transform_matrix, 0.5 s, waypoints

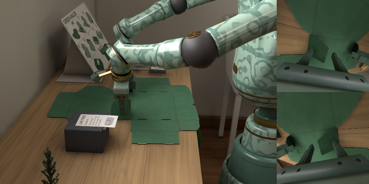R 545 -90 847, 0 38 -93, 0 -93 -38, 61. L 543 80 849, 0 -38 -93, -1 -93 38, 61. Base. Camera 483 1293 1391, 1 -92 -38, -100 -1 0
right matrix: 1.000 0.004 0.005 0.545 0.002 -0.926 0.378 -0.090 0.006 -0.378 -0.926 0.847; gripper: 0.061
left matrix: 1.000 -0.010 -0.004 0.543 -0.011 -0.926 -0.379 0.080 0.000 0.379 -0.926 0.849; gripper: 0.061
base: 0.000 0.000 0.000

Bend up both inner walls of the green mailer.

right matrix: 1.000 0.002 0.001 0.516 0.002 -0.984 0.176 -0.158 0.001 -0.176 -0.984 0.898; gripper: 0.092
left matrix: 1.000 -0.009 -0.005 0.515 -0.009 -0.984 -0.180 0.147 -0.003 0.180 -0.984 0.900; gripper: 0.092
base: 0.000 -0.001 0.000
